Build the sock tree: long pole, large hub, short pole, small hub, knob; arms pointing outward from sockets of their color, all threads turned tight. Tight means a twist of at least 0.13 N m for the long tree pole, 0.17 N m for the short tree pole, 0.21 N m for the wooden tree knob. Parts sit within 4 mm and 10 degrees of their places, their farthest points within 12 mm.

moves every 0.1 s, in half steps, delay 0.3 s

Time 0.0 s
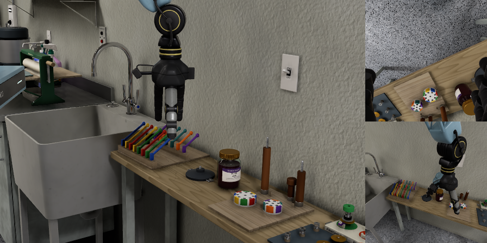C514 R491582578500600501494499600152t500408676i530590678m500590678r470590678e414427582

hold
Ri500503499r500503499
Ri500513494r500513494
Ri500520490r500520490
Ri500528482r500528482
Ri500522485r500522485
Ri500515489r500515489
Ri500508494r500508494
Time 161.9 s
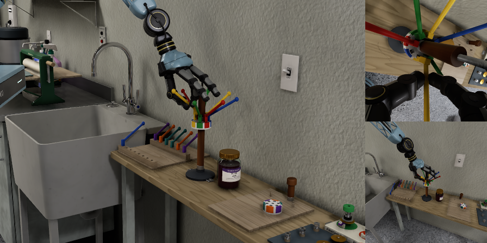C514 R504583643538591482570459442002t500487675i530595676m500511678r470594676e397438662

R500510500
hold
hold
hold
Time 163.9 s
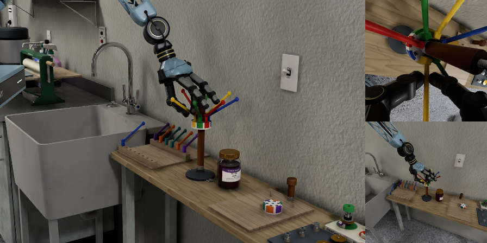C514 R504589644539590481570458442005t500485675i530595676m500514678r470594676e400441665

R476446519t500498499
R466434528500498500500t500499500i500511494m500502500r500511494
R449438539503482503500t500498501i500517491r500517491
R439450550506464507500i500523486r500517491
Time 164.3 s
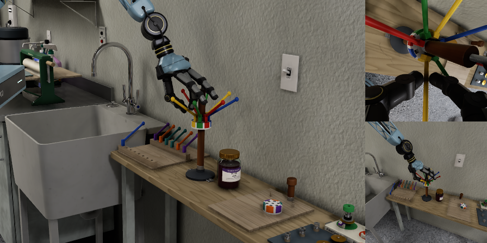C514 R502584645539590482570458442008t500484675i530595676m500515678r470594676e397438663

R440474552505454508500r500516490
R446494552505450510500t500499500i500510492r500514490e500458421
R451506552506446513500t500499500i500506494r500512491e514470428
R455514547506446513500i500505496e526482437
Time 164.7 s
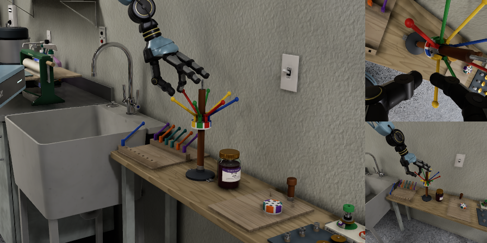C514 R491572654539592492580462454011t500482676i530614666m500516678r470611668e385427655

R459520542505446515500i500503497r500503497e536492445
R464524544505446515500m500501500r500502498e540498455
R469526544503444514500i500505496
R469528542501444513500i500509492r500504496
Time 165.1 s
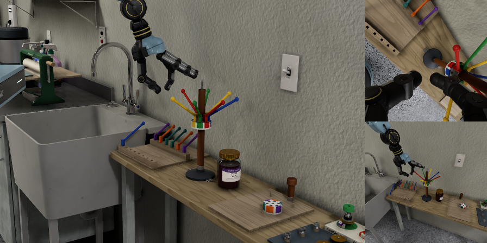C514 R480574665532594508594469488012t500481676i530619662m500516678r470623659e386420641

R472532541501444515500i500509492
R470540546500438517500i500505496
R466552558497420520500
R462562567492408521500e577560533
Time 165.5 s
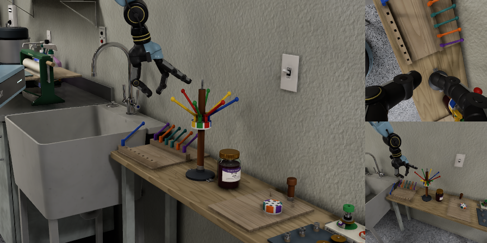C514 R473579675517597519594478527013t500481676i530622659m500517678r470622659e394421634

R462568573489404519500
R461572575485404518500
R464574574482404513500
R467576571482408508500
